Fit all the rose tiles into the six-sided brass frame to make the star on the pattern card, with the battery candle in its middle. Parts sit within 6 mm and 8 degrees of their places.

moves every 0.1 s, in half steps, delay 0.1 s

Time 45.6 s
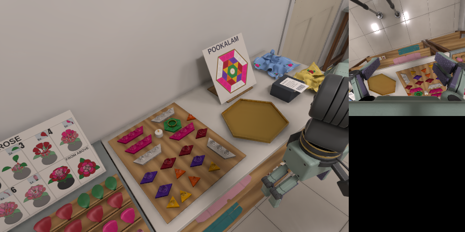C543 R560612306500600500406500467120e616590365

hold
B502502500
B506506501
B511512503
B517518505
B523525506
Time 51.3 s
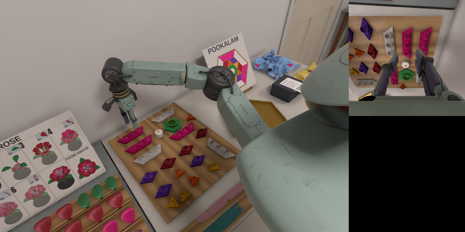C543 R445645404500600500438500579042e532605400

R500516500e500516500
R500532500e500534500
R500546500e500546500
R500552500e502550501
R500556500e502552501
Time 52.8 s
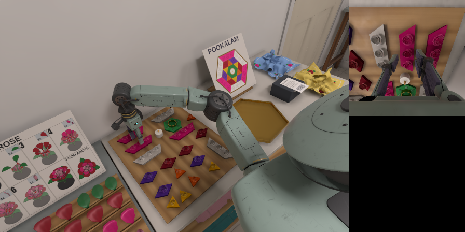C543 R445671404500600500438500579042e532631400

hold
R497518501
R496534499
R497538501
R500526500502500501460
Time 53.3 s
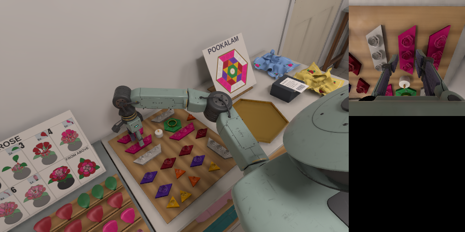C543 R444675404500600500438500579042e532633401

R500514500502500501460
R500506500500500500460
R500502500500500500462
hold
hold
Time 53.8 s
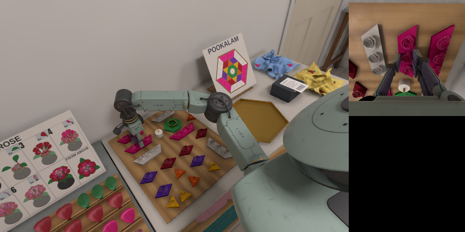C543 R444678404500600501438499579028e533634402

hold
hold
R500490500
R500478500
R500462500
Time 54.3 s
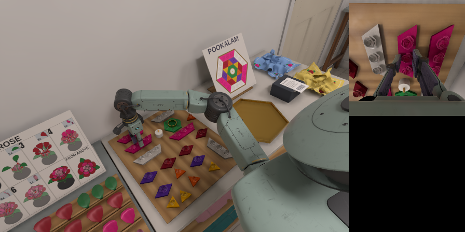C543 R444677404500600501438499579027e533634402

R503454499500502500500
R517454504500508500500
R538462509500516500500
R563474514498526499500
R584484518498534499500
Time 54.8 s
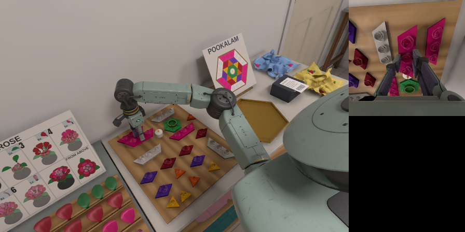C543 R449666405500600501445499583027e535629401

R600492520498538499500
R608498523500538500500
R611500522498538499500
R612500523498538499500
R611500522498538499500
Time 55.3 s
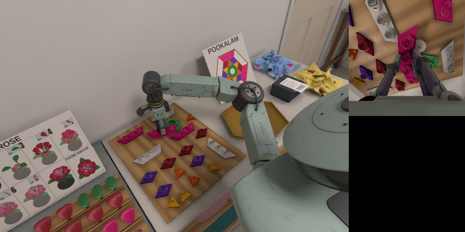C543 R476665410499600501475499597027e560627404

R608500523498538499500
R610500524499538497500
R610500524499538497500
R611502522498538499500
R612500523498538499500
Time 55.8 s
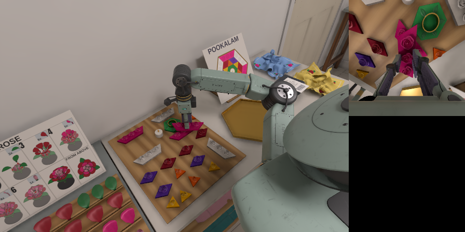C543 R504665416500600501509499600027e587626400

R611500522498538499500
R609500521498538499500e584512458
R608500523500536500500
R607500524501536498500
R610500524499538497500
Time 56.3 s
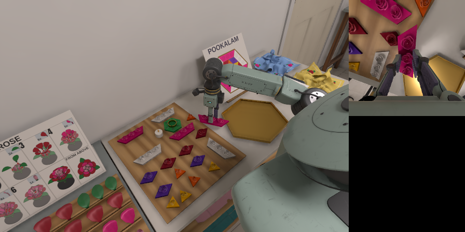C543 R530665421499600500539500592027e611629389

R609500521498538499500e563478432
R612500523500538500500e559474427
R611498522501538498500
R608500523501538498500
R608500523500538500500
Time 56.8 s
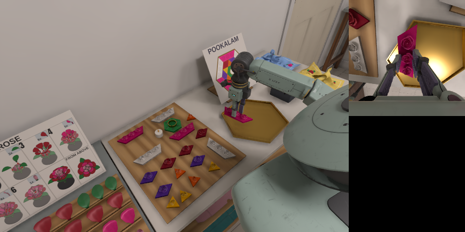C543 R561665428500600500570500571027e627626373

R609500521500536500500
R611500522499536497500
R608500523499538497500
R605500523501538498500
R602504521500538500500
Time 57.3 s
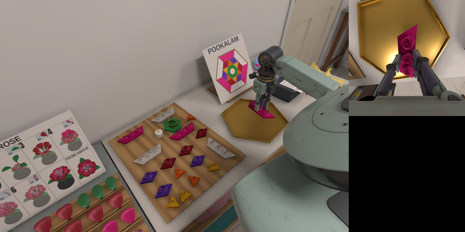C543 R590665434500600500590500544027e636627361

R591508519500536500500
R568514514501528498500
R547522510501520498500
R523528506
R508528503
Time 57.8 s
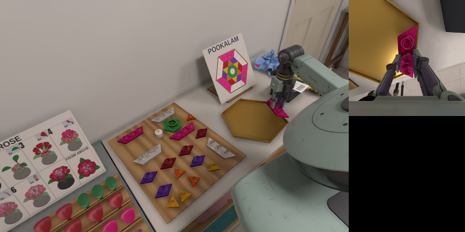C543 R608668437500600500598500521027e639629356

R500520500
R498512499
hold
hold
hold
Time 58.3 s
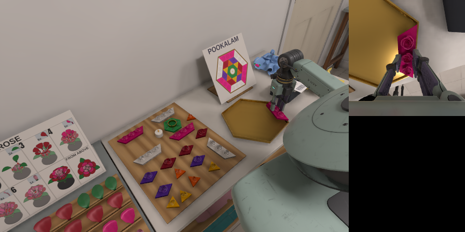C543 R609672437500600500598500520027e640631355

R499508502
R498518503
R497522501
R498520499
R503514499
R503510502
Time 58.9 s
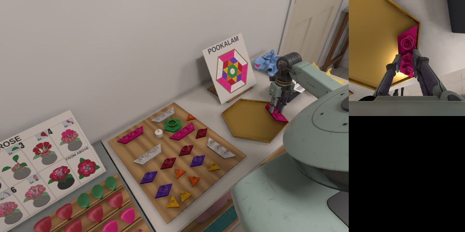C543 R608676438500600500598500520027e641633355

R502506501
R500504500500500500510
R500502500500500500509
hold
hold
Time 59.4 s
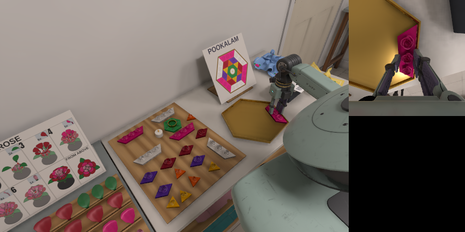C543 R609678438500600500598500520032e641634355

hold
hold
R500480500
R498462499
R485454490500496500500
R467458478500492500505
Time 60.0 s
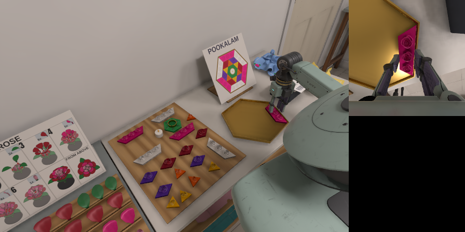C543 R608674438500600500598500520037e640632355

R444468465500486500500
R424480451500484500500
R413492443500482500500
R406496439500482500500
R402500438497482501500
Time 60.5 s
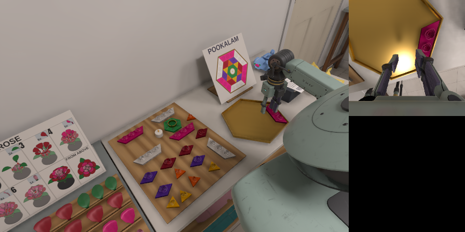C543 R593667428500600501595499531042e640628353

R400500437497482501500
R398502436499480502500
R402500438499480502500
R402500438499482502500
R402500438499482502500
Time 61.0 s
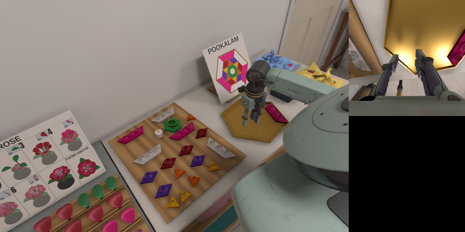C543 R568667412501600501588499547042e637624356

R402500438499482502500
R402500438499482502500e460482548
R408500443499482502500e458508566
R417502448499482502500e457512567
R438502460499486502500
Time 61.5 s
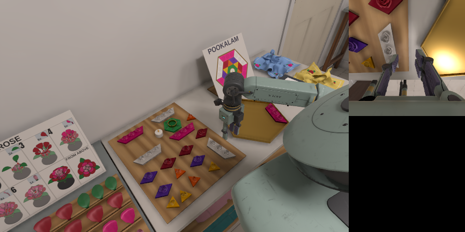C543 R543667396501600501580498560042e628620368

R459502472499490502500
R477512484
R491522496
R499520502
R500512500
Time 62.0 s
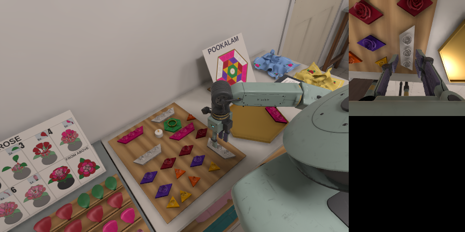C543 R533669390501600501575499566042e622620375

hold
R500502500
hold
hold
R502516501
R502532501
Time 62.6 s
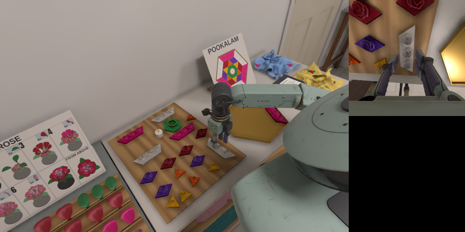C543 R533671390500600500575500566042e622621375

R500536500
R500526500500498500460
R500514500
R500506500
R500502500
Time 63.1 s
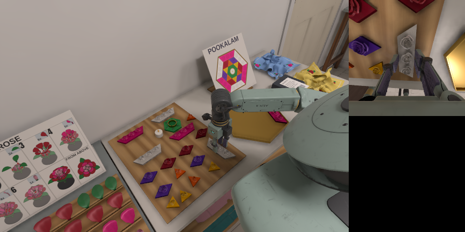C543 R533678390500600500574500567035e622623376

hold
hold
R500490500
R500478500
R500462500
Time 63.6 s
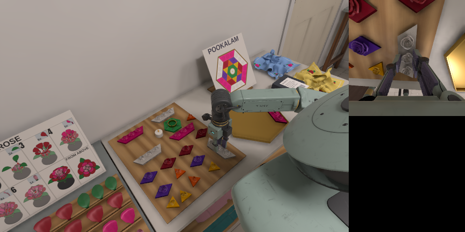C543 R533678390500600500574500567028e622623376

R502452501500502500500
R509454504498508499500
R518464505498516499500
R531476511500526500500
R543484515500534500500
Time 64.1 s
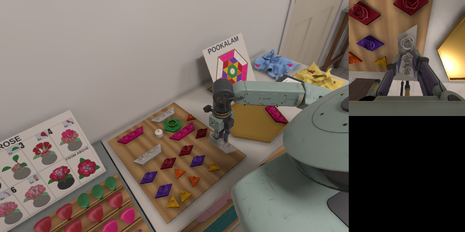C543 R535667390500600500578500563027e623619373

R549492516500536500500
R554498517500538500500e534520468
R555500518500538500500e533536479
R557500519500538500500e532530474
R555500518501538498500
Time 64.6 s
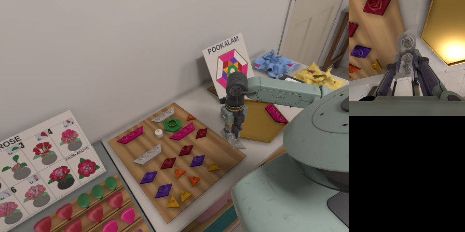C543 R548665394499600500594501535027e631622364

R554500517501536498500
R555500518498536499500
R554500520498538499500
R556500521500538500500
R555500518501538498500
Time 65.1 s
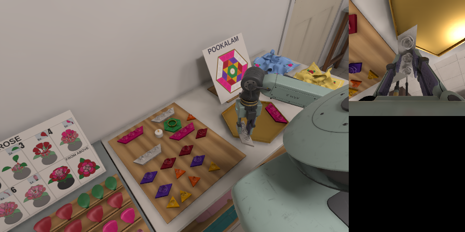C543 R562665399500600499600500502027e638624354

R555500518501536498500
R555500518501536498500
R555500518500538500500
R553500519500538500500
R553500519500536500500
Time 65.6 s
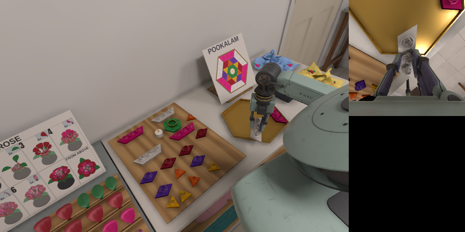C543 R577665404500600500595500468027e641623344

R555498518501536498500
R555500518501538498500
R555500518501538498500
R549502516500536500500
R546506514500536500500
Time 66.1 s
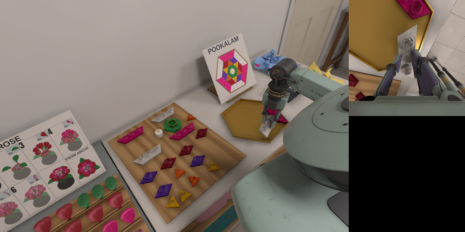C543 R591665409500600500579500439027e643622337

R533514512500528500500
R523522509501520498500
R511528505
R504530501
R500520500500500500500
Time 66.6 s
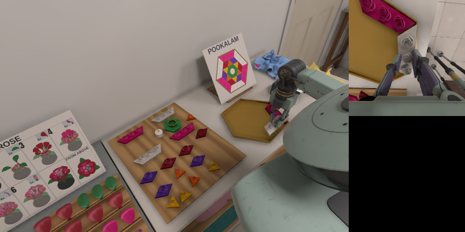C543 R599669412500600500564500423027e643622335

R500512500
hold
hold
hold
R500502500
R499508502
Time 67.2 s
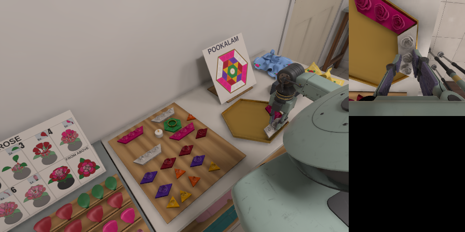C543 R599672412500600500564500423027e644624335

R499512502
R499512502
R500514500
R501516498
R506514499500496500500
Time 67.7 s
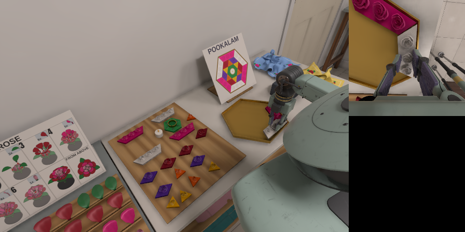C543 R599675412500600500564500423027e644625335

R508508498500492500500
R506504499
R503502499
R500502500
R500504500500500500510
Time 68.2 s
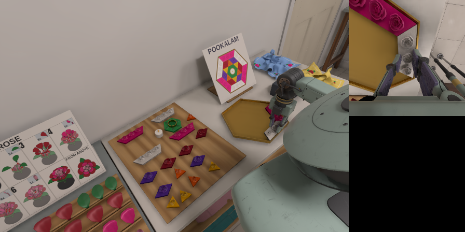C543 R600677412500600500566500425027e645626334

R500502500500500500509
hold
hold
hold
hold
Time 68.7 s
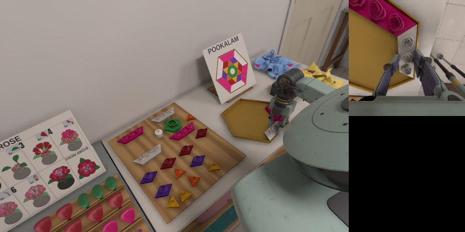C543 R600678412500600500566500425036e645626334

R500482500
R496462502
R482452505
R463458511500500500506
R439470519e486500556
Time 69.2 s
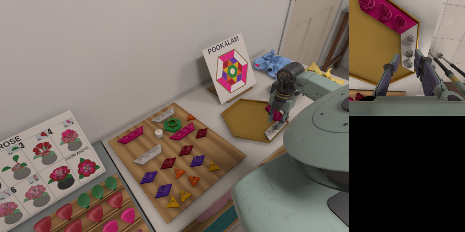C543 R598670413500600500566500425037e644623335

R417480526e483512578
R402492530499502502500e472500585
R395498530e458482583
R391500532500502500500e455496591
R393500533e451510597
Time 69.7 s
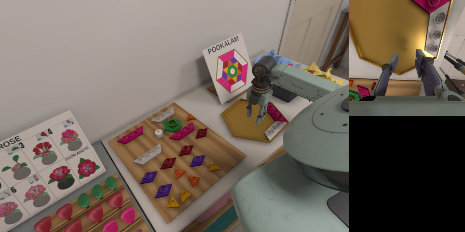C543 R577667419500600499566500424043e637621353

R390500534e444504593
R389502531502502501500e435490582
R394500532
R394500532502502501500
R393500533
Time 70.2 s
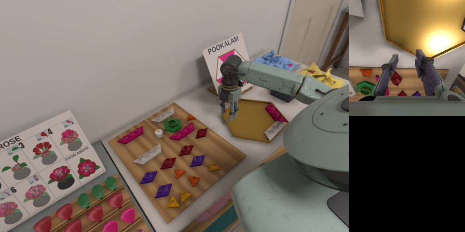C543 R549667427500600500565500424043e621620376

R390500534e415498565
R393500533502502501500e414522570
R393500533e409526566
R394502532
R394500532502502501500
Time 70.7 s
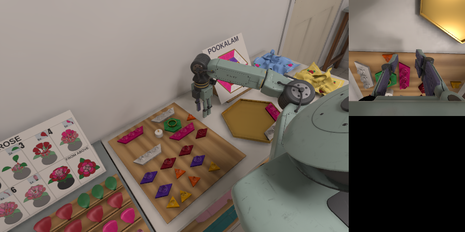C543 R518667437500600499563499423043e598622394

R394500532
R393500533
R392500535
R394500535502502501500
R401500532
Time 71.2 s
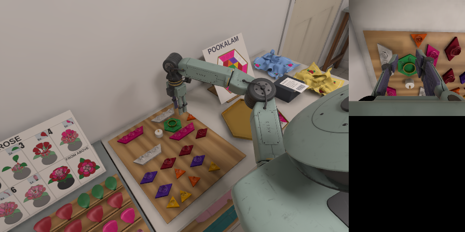C543 R490667445500600499563499422043e570623402

R413502528
R434500523
R455504516
R479512510
R494522505502502501500
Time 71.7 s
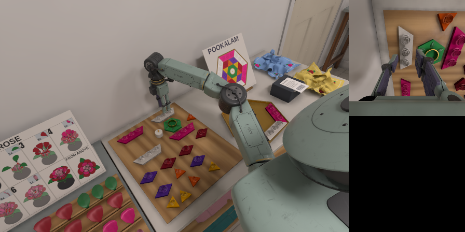C543 R472667450500600499562499422043e546625402

R501520503
R502512501
R500506500
hold
hold
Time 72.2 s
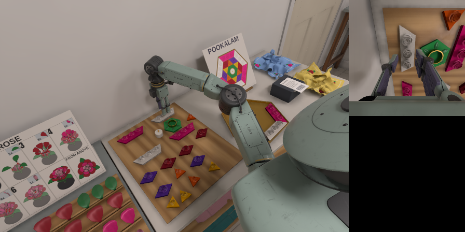C543 R471671450500600500561500421043e546627403

hold
R500516500
R500532500
R500536500
R501526498500500500460
R501514498500500500460
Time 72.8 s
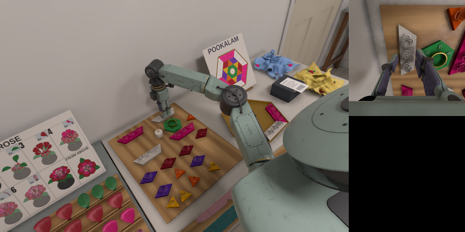C543 R471676450500600500561500421043e547629404

R502506501500500500460
R499502502500500500463
hold
hold
hold
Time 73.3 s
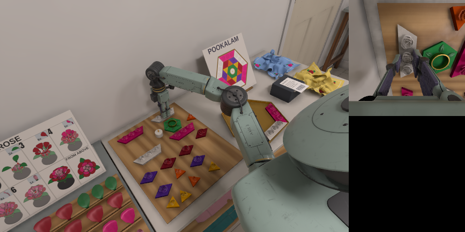C543 R471678451500600500561500421028e548630404

hold
hold
R500490500
R501478498
R501462498
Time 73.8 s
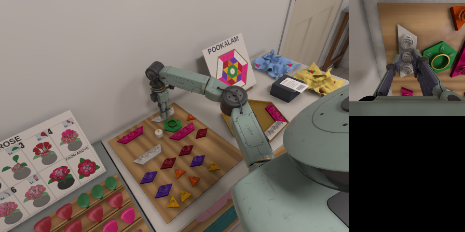C543 R471678450500600500561500421027e548630404

R503452499
R518452502500504500500
R538460501500510500500
R564472502500518500500
R585482502500522500500
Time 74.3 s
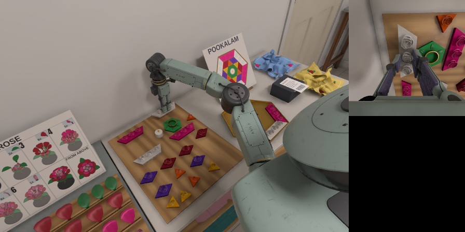C543 R474668451500600500560500420027e549625403

R601490504498524499500
R607494503498526499500
R610496502498526499500
R611498503498526499500e596496483
R610496502498524499500e589498479
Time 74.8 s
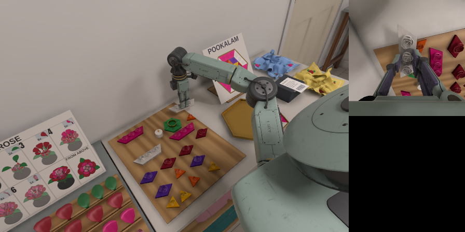C543 R500664451500600501540501408027e574620401

R610498502498524499500
R611498503500526500500
R610498505500526500500
R610498505498526499500
R612498506498524499500
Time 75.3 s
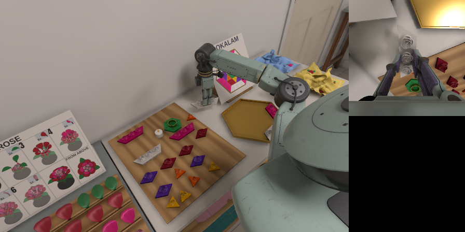C543 R529663452500600501518501402027e596619393

R612500506498524499500
R609500506500524500500
R610502509500526500500
R611502510498526499500
R609504514498526499500e539508471
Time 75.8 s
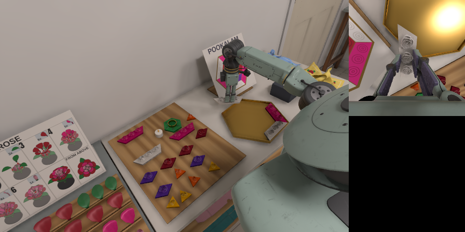C543 R558663454499600500496500400027e612619383

R606504514501524498500e537512474
R602508514501524498500
R590512513500524500500
R567520512500520500500
R545524509501514498500
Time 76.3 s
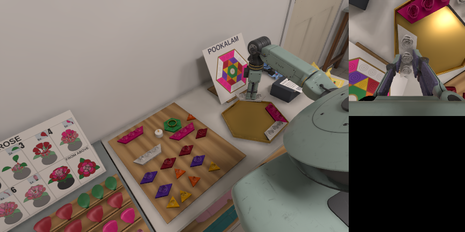C543 R585665457499600500474500404027e621622377

R521528505
R506528502
R502522501
R500512500
hold
